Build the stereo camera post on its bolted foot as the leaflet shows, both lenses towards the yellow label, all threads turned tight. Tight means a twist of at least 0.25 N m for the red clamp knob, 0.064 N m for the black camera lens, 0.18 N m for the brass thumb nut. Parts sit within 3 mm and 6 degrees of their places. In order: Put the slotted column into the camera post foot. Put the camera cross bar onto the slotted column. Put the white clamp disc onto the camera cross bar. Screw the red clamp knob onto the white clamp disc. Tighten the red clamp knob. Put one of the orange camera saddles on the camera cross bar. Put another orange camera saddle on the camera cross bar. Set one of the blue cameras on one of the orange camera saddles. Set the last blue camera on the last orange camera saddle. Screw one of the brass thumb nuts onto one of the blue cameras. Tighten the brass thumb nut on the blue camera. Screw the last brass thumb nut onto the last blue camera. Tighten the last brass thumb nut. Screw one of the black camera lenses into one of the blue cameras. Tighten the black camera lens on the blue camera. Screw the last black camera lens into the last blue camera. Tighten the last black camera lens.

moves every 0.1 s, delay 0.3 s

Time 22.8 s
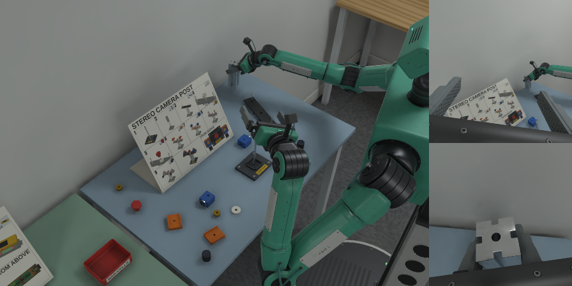C546 R523835691427559535542499591040e652808637 L533727498473507596590538523110e545813422

R545506497
R542511498
R537514498
R526513498
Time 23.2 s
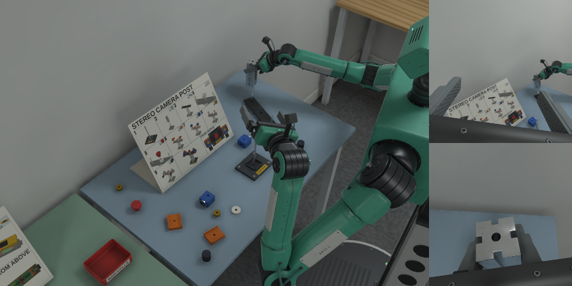C546 R543835690427559534542499591040e673808639 L533727498473507596590538523110e545813422

R516510499
R507504499
hold
hold
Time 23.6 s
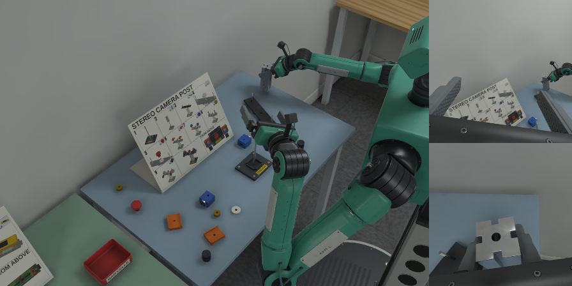C546 R556841689427559534542500591040e685807638 L533727498473507596590538523110e545813422

hold
R501499499
R501500499
R501502499
R501503499
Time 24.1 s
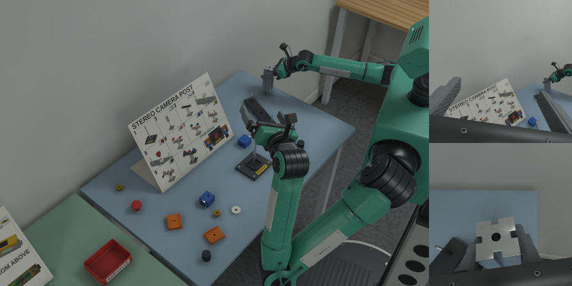C546 R557842689427559534542499591040e685807638 L533727498473507596590538523110e545813422

R501503499
R501502498
R501501498
R501500499
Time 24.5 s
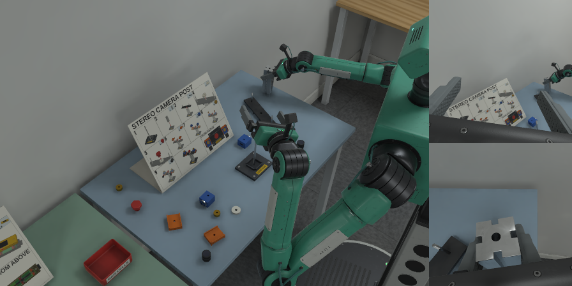C546 R557844689427559534542499591040e685807638 L533727498473507596590538523110e545813422

hold
hold
R500499499501500500514
R501499499
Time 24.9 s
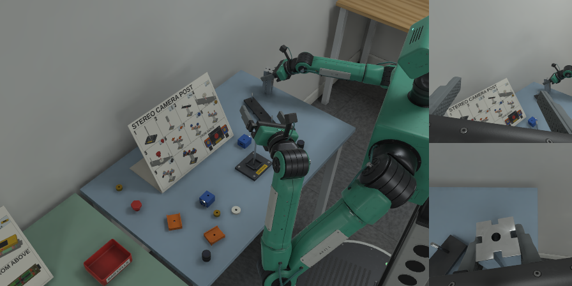C546 R558845689427559534542499591040e685808638 L533727498473507596590538523110e545813422

hold
hold
hold
hold
hold
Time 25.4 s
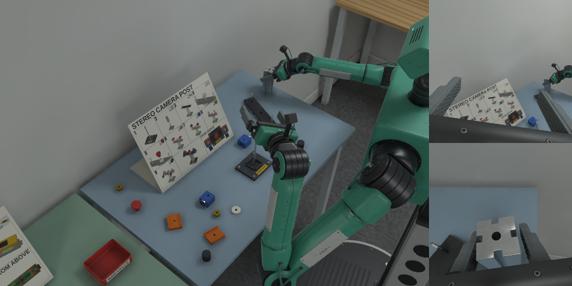C546 R558845689427559535542499591054e685808637 L533727498473507596590538523110e545813422

R504496498
R508493496
R513489493
R517485491
R520482491
R519482491
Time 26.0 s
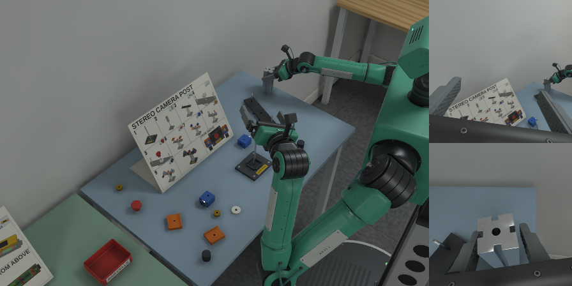C546 R561843687427559535542499591054e689807638 L533727498473507596590538523110e545813422

R514483493
R506485496500500500504
R500490499
R497493500
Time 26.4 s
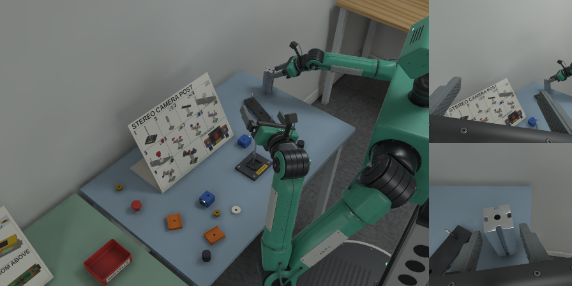C546 R568835684427559535542499591054e698802639 L533727498473506596590538523110e545813422

hold
R500498500
hold
hold
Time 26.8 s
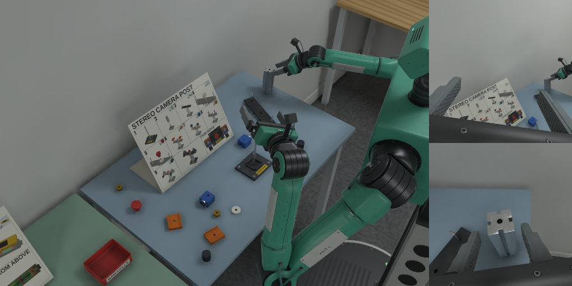C546 R567832684427559535542499591058e697801639 L532727498473507596590538523110e545813422

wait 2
R496503501
R491508503
R485513506
R481519508
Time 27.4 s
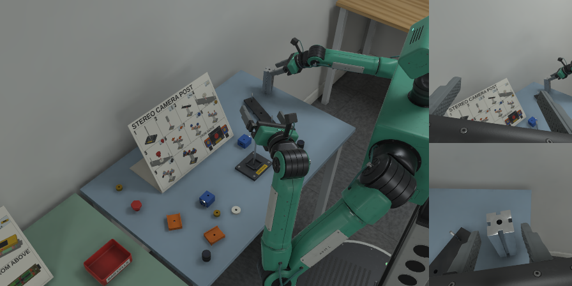C546 R567833684427559535542499591058e696801639 L533727498473507596590538523110e545813422

R483519507
R488516504
R495511502
R499505501
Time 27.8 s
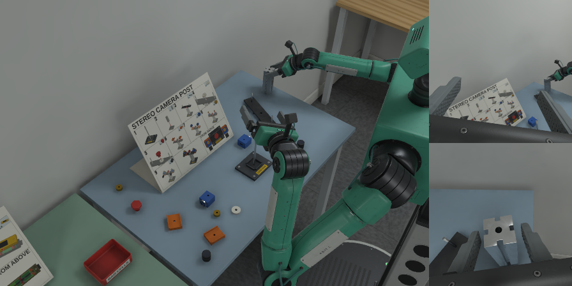C546 R560840688427559535542499591058e687807638 L532727498473507596590538523110e545813422

R500502499
hold
hold
R501498500500500500460
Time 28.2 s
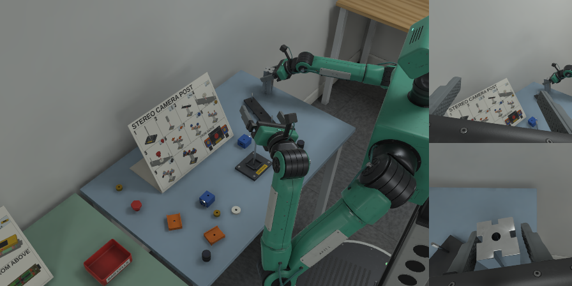C546 R558845689427559535542499591058e685808637 L533727498473507596590538523110e545813422

R501498500500500500460
R501499499500500500460
R501499499500500500490
R501499499500500500490
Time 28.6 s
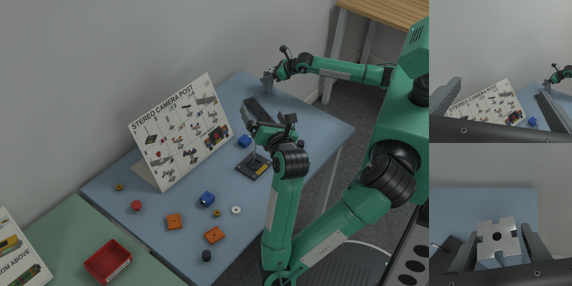C546 R558845689427559535542499591044e685808637 L533727498473507596590538523110e545813422

R501499499500500500490
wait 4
R501496499
R501491498500499500500
R500480495500497500500
R500471489500494500500
R500465480500489500500
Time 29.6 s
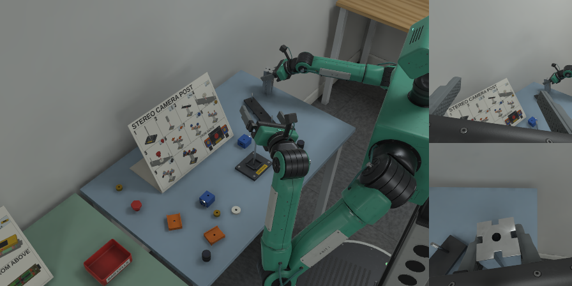C546 R558844689427559534542499591040e685808638 L533727498473507596590538523110e545813422

R500463471500485501500
R500463464500483501500
R500466459500482500500
R500469455500482500500
